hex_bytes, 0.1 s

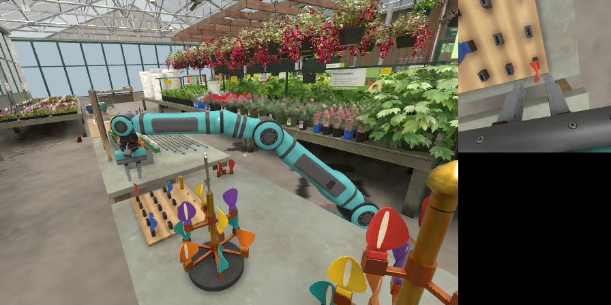R -419 383 785, -5 100 -3, -83 -5 -55, 29. Base. Camera 509, -2 35 94, 100 5 0

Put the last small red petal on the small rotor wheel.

800800800800800800BB6800800800
